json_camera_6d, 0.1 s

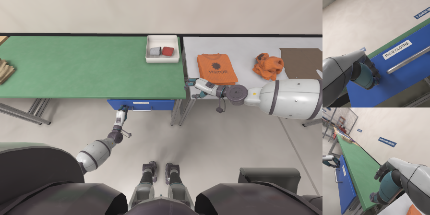R 185 -101 692, -35 12 93, -65 -74 -15, 50, tips 22 23 153, 30 93 154, 6 94 154. L -293 6 928, 9 -55 83, -4 83 55, 0, tips 21 -50 152, 30 -64 154, 6 -62 154. Base. Head 0 63. Camera 1514, 0 -46 -89
{"right": {"position": [0.185, -0.101, 0.692], "rotation": [-0.674, 0.658, -0.337, -0.652, -0.744, -0.149], "gripper": 0.050, "thumb": [0.022, 0.023, 0.153], "index": [0.030, 0.093, 0.154], "middle": [0.006, 0.094, 0.154]}, "left": {"position": [-0.293, 0.006, 0.928], "rotation": [0.995, 0.083, -0.048, -0.043, 0.834, 0.550], "gripper": 0.000, "thumb": [0.021, -0.050, 0.152], "index": [0.030, -0.064, 0.154], "middle": [0.006, -0.062, 0.154]}, "base": [0.000, 0.000, 0.000], "head": [0.001, 1.099]}

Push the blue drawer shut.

{"right": {"position": [0.185, -0.101, 0.692], "rotation": [-0.674, 0.658, -0.337, -0.652, -0.744, -0.149], "gripper": 0.050, "thumb": [0.022, 0.023, 0.153], "index": [0.030, 0.093, 0.154], "middle": [0.006, 0.093, 0.154]}, "left": {"position": [-0.293, -0.004, 0.933], "rotation": [0.995, 0.083, -0.048, -0.043, 0.835, 0.548], "gripper": 0.000, "thumb": [0.021, -0.053, 0.152], "index": [0.030, -0.062, 0.154], "middle": [0.006, -0.063, 0.153]}, "base": [0.000, 0.000, 0.000], "head": [0.001, 1.099]}
